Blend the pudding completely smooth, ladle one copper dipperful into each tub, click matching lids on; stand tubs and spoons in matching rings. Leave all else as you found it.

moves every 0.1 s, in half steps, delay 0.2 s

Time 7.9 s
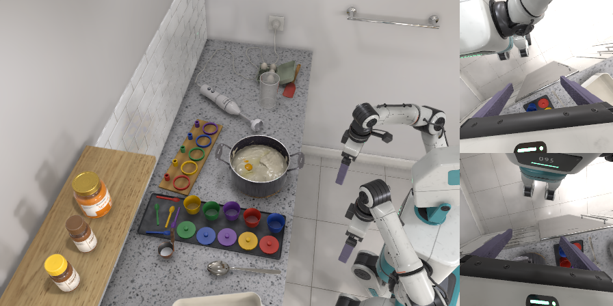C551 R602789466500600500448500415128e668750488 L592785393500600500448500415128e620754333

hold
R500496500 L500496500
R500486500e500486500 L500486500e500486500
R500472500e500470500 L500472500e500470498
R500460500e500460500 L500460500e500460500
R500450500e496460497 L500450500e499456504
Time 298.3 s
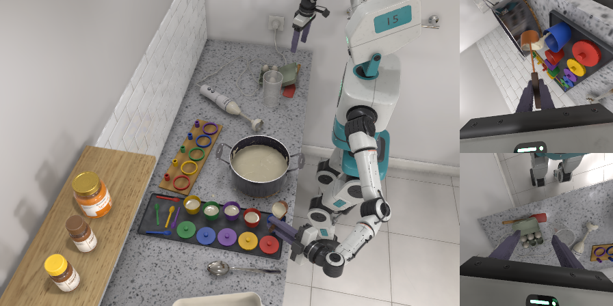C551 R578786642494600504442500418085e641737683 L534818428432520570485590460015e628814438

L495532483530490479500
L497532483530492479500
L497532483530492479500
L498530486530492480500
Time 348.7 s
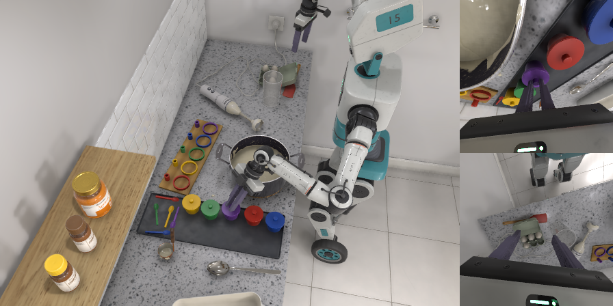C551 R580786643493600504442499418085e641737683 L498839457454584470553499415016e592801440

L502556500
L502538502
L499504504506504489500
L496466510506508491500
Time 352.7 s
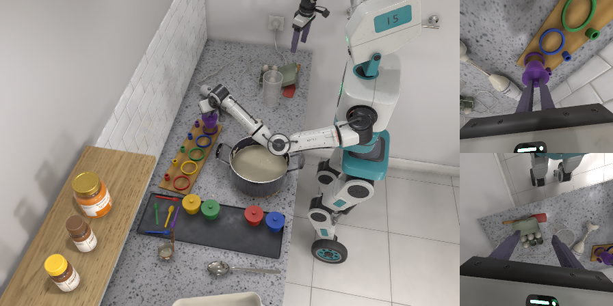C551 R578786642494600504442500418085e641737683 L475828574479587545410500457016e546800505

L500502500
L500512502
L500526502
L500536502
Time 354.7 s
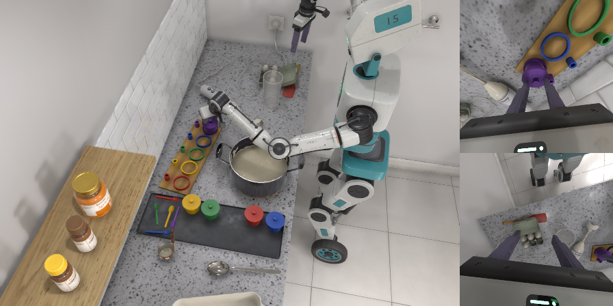C551 R578786642494600504442500418085e641737683 L475837574479587545410500457040e548805504

L507450485
L515434468500498500500e497474471
L525430447502494500500e502482450
L532434428502494498500e508488437
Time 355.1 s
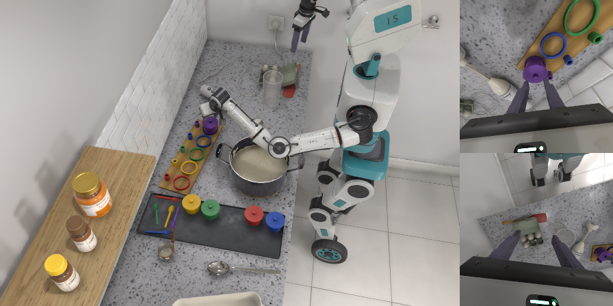C551 R578786642494600504442500418085e641737683 L477828570478587545410500456040e547801501

L538446417502496498500
L539456411
L540468405502498498500
L540474401
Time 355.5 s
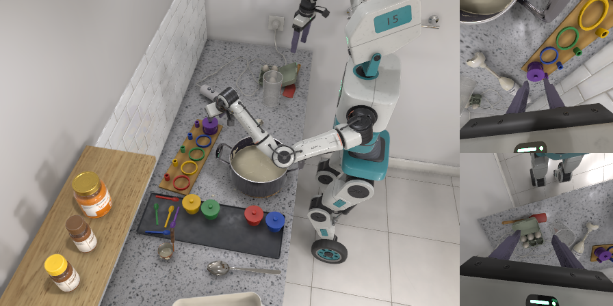C551 R578786642494600504442499418085e641737683 L484815553476586545412500453040e550800486

L541482399
L541486399502502498500
L539494397504504499500
L539500397502506500500
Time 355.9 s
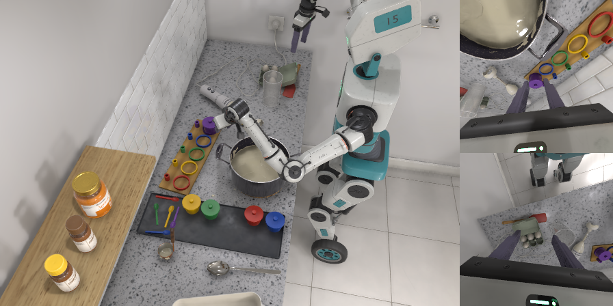C551 R578786642494600504442499418085e641737683 L493810531476585546412501452040e558801469

L537504399502508500500
L537508399504510501500
L537512397504510501500
L539514397502510500500
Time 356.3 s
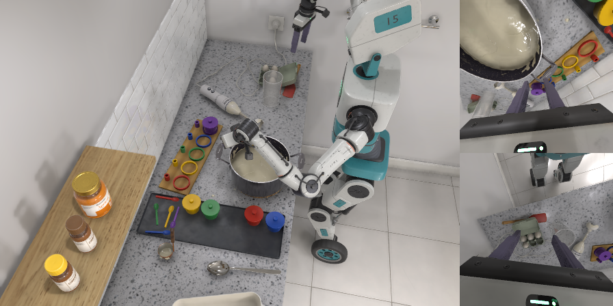C551 R578786642494600504442499418085e641737683 L501811509478584550410502457040e571801453

L539518399502512500500
L536522403504514501500e575458449
L532522414504512501500e574436455
L528520430502512502500e567396464
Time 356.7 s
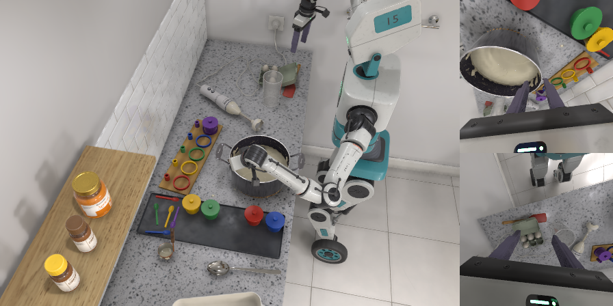C551 R578786642494600504442499418085e641737683 L509815487482582554406502466040e587795441

L527522435502514502500e552388480
L531526422504514503500e538424492
L533532408504516503500e521470497
L535540410504518503500
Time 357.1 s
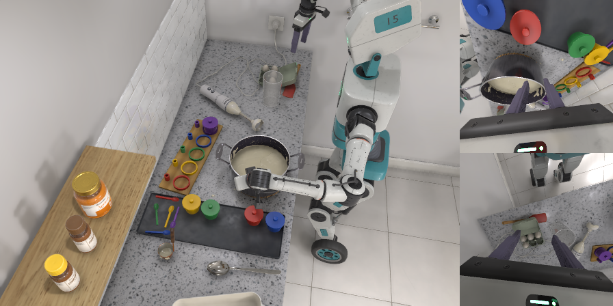C551 R578786642494600504442499418085e641737683 L515820471486580558403501475040e599775436

L533540424504518501500
L525528447502514500500
L515520468500510500500
L508510485
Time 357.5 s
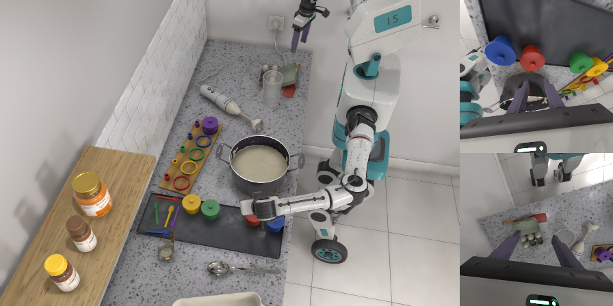C551 R578786642494600504442500418085e641737683 L522827454491578562401500487040e599777436

L503504496500502500500
hold
hold
L499514504
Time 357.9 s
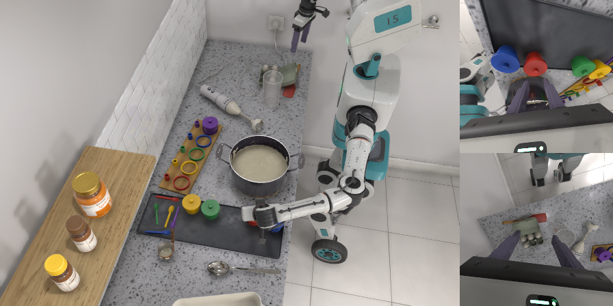C551 R578786642494600504442500418085e641737683 L523828452493578563401500489040e598779436

L499528508
L497540508
L497544508
L499536506
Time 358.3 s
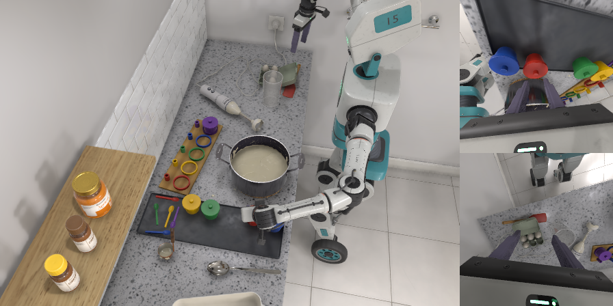C551 R578786642494600504442500418085e641737683 L522833453493578562401500489040e598779436

L500520502
L500508500
hold
hold
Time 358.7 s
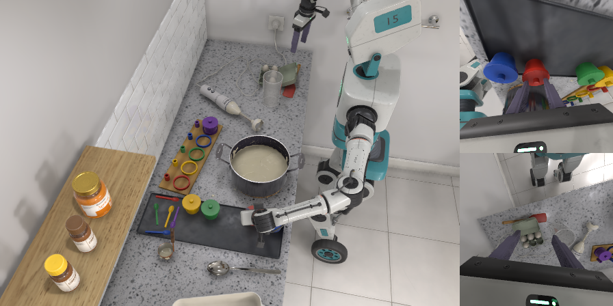C551 R578786642494600504442500418085e641737683 L522839454493578562401500489040e598779436

L500500500500500500461
hold
hold
hold
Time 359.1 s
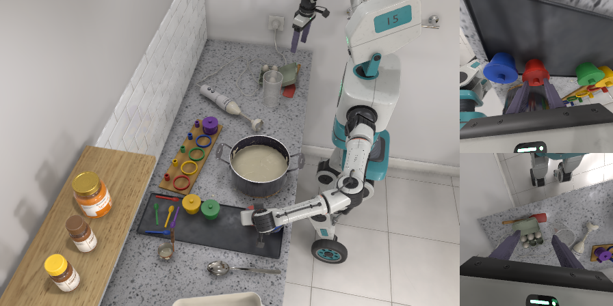C551 R578786642494600504442500418085e641737683 L522839454493578562401500489039e598779436

hold
hold
hold
L500492500
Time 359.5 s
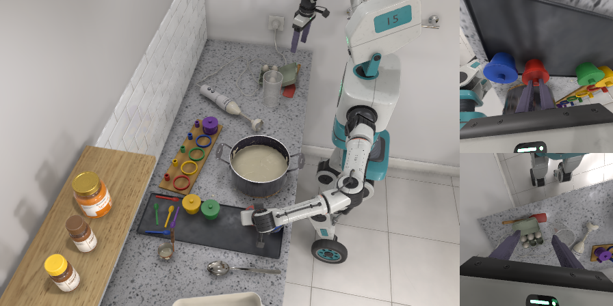C551 R578786642494600504442500418085e641737683 L522839454493578562401500489015e598779436

L500482500
L500474500
L500476500
L500486500
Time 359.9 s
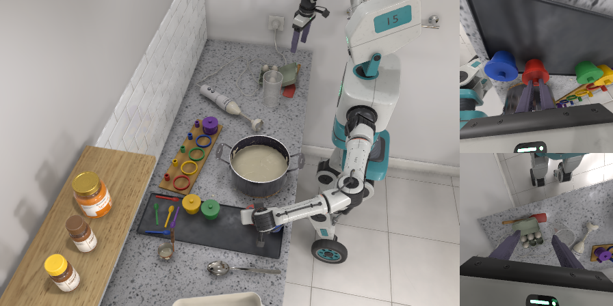C551 R578786642494600504442500418085e641737683 L522835454493578562401500489015e598779436

hold
hold
hold
hold
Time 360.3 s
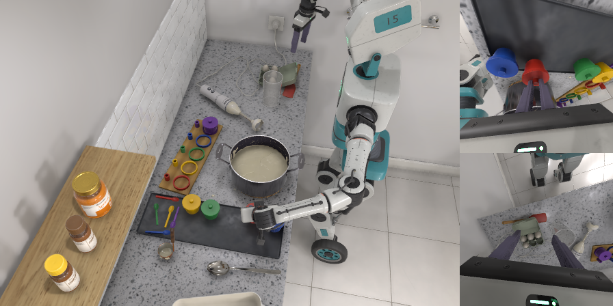C551 R578786642494600504442500418085e641737683 L522834454493578562401500489015e598778436

hold
hold
hold
L498488502
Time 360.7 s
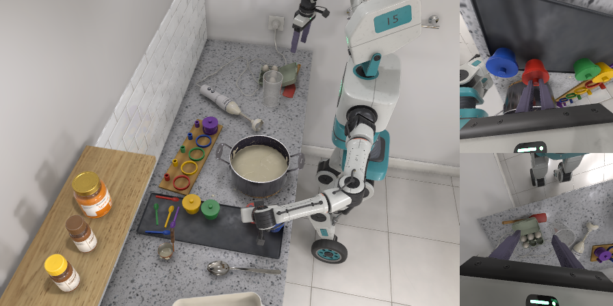C551 R578786642494600504442500418085e641737683 L522834454493578562401500489015e598779436

L493474505500498500500
L479462517500492500500
L463454530500484500500
L440458545500478500500
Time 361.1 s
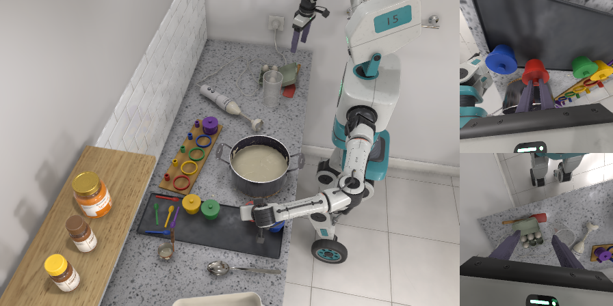C551 R578786642494600504442500418085e641737683 L520829455491578562401500486015e598779436

L425468553500472500500
L414478555502468500500
L410480552502468502500
L408484552500468502500
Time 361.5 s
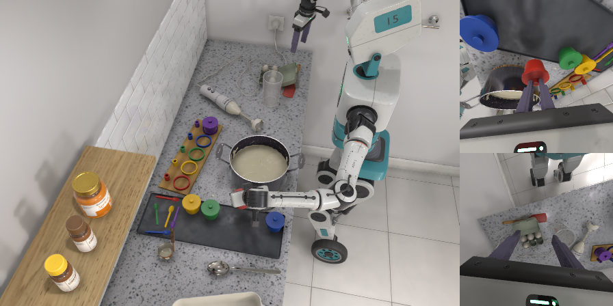C551 R578786642494600504442500418085e641737683 L505822466480578559406500467015e590791439

L407490550500468500500
L405496547502466500500
L405500545500466502500
L406502543500466502500
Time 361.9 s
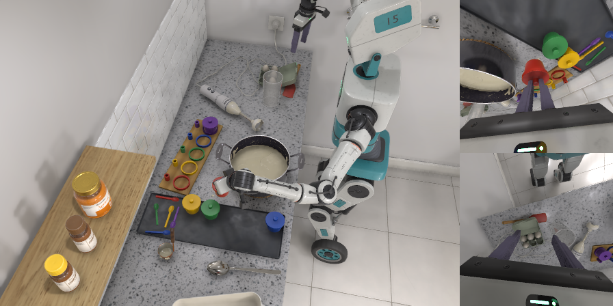C551 R578786642494600504442500418085e641737683 L485819477466578553416501445015e576798448

L406506541500466502500
L406512541500466502500
L408516540500466502500
L415520539500468502500
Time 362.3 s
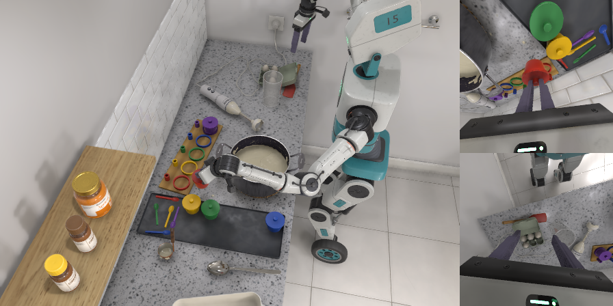C551 R578786642494600504442500418085e641737683 L464821487454578542432500426015e564799460

L424522534500470500500
L444520523500476500500
L466516513500486502500
L485510504500494502500
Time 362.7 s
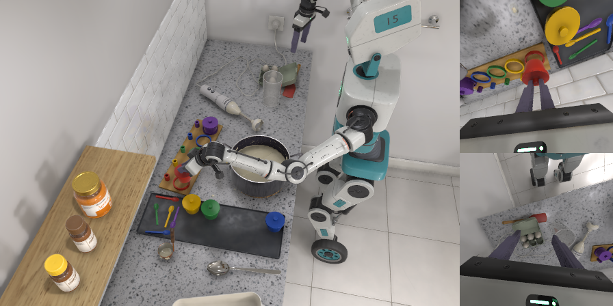C551 R578786642494600504442500418085e641737683 L448824495446578531450500414015e555798472

hold
hold
hold
hold
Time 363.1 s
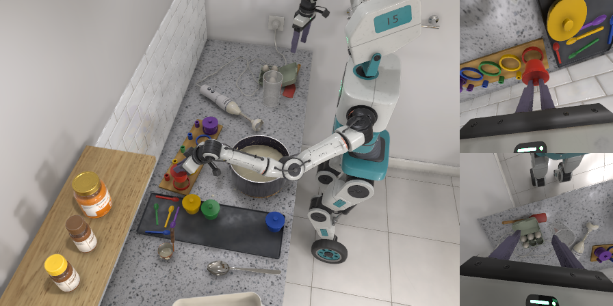C551 R578786642494600504442500418085e641737683 L446826495445578530452499412015e555798474

hold
hold
hold
L502516502
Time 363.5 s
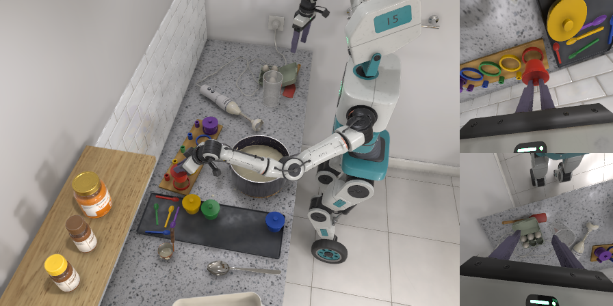C551 R578786642494600504442500418085e641737683 L446826495445578530452499412015e555798474

L502532502
L500542502
L502544500
L502534500
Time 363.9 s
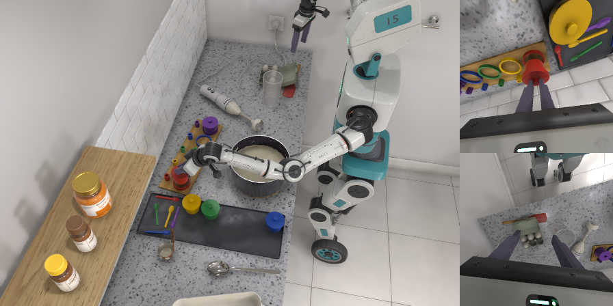C551 R578786642494600504442500418085e641737683 L446832496445578530452499412015e556801473

L500520500500500500525
L500508500
hold
hold
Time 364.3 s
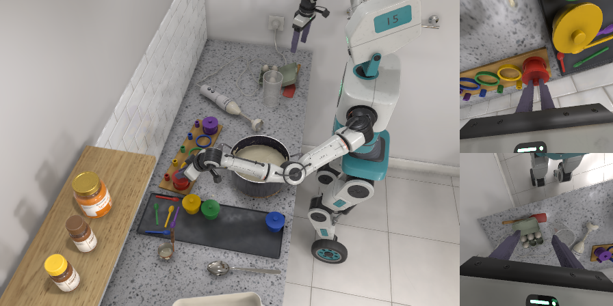C551 R578786642494600504442500418085e641737683 L447837496445578530452499412015e557804473

hold
hold
hold
hold
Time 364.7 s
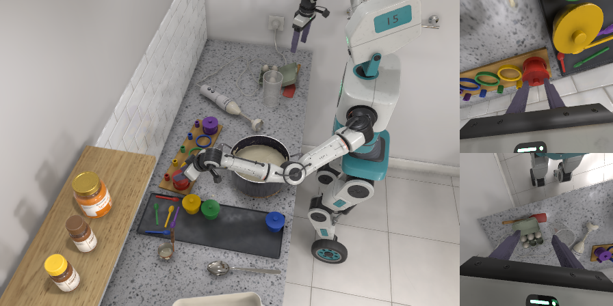C551 R578786642494600504442500418085e641737683 L447837496445578530452499412040e557804473

hold
L500490500e499488496
L502476498
L510456489500498500500
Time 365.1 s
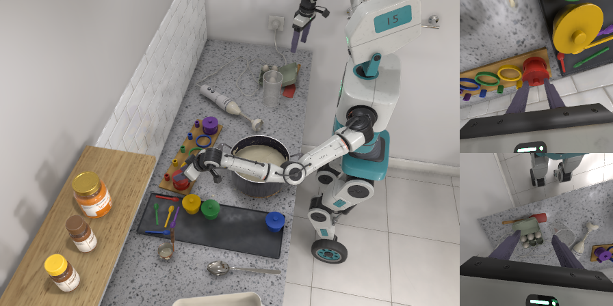C551 R578786642494600504442500418085e641737683 L447836496445578530452499412040e557803472

L522448479500496498500
L531446456498494498500
L539456435497492495500
L538476417497488493500
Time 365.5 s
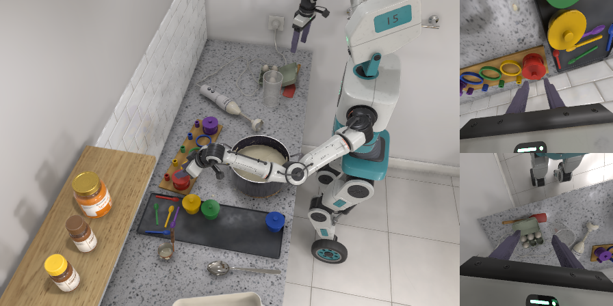C551 R578786642494600504442500418085e641737683 L451826491444578527455499411040e559799468

L535494410497486491500
L530514416498484489500
L524526429498484488500
L516526452498486489500
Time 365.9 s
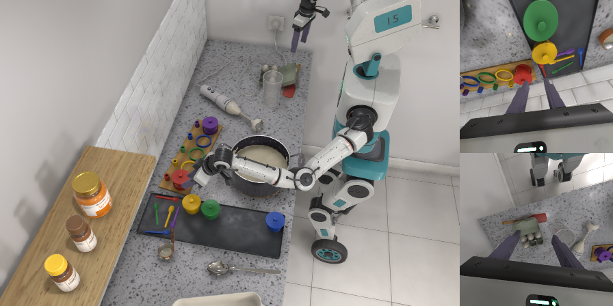C551 R578786642494600504442500418085e641737683 L458824472447582520464500407040e564797460

L508520473497490493500
L504512487
hold
hold
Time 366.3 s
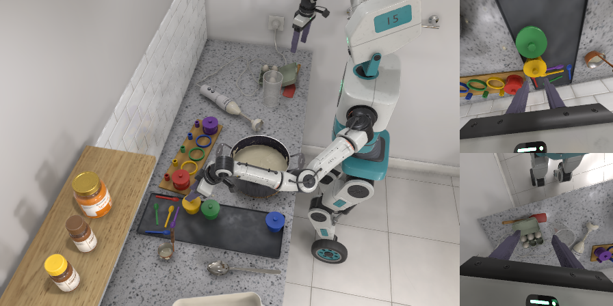C551 R578786642494600504442500418085e641737683 L461828465450585515471500404040e565797459

hold
L497514504
L495530505
L493542505
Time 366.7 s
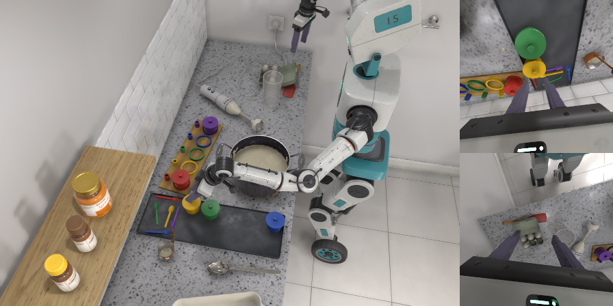C551 R578786642494600504442500418085e641737683 L461829465450585515471500404040e565798459

L493544505
L495536503
L498522502
L498508500
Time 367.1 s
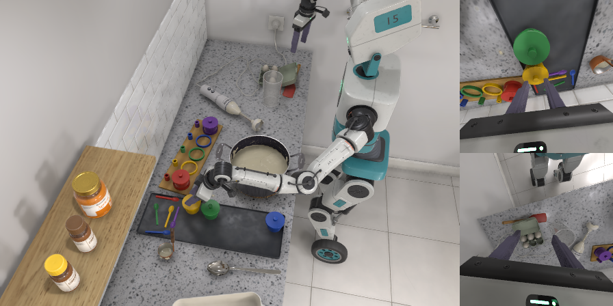C551 R578786642494600504442500418085e641737683 L459838466450585515471500404040e565801459

hold
hold
L500500500500500500460
hold
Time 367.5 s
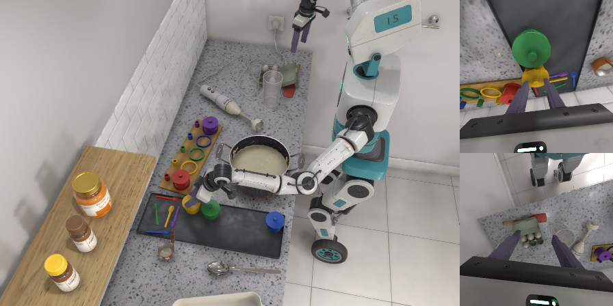C551 R578786642494600504442500418085e641737683 L459839466450585515471500404040e565801459

hold
hold
hold
hold
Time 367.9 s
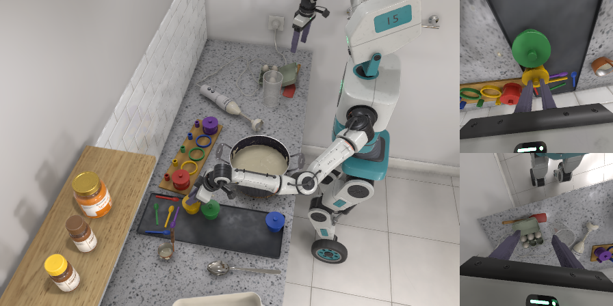C551 R578786642494600504442500418085e641737683 L459839466450585515471500404016e565801459

hold
hold
hold
hold
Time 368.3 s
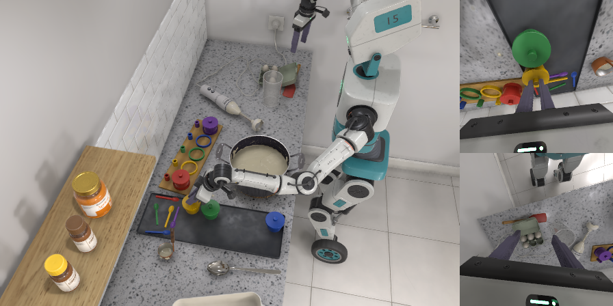C551 R578786642494600504442500418085e641737683 L459839466450585515471500404015e565801459

hold
L502488502
L503474505500498500500
L505452517500492500500
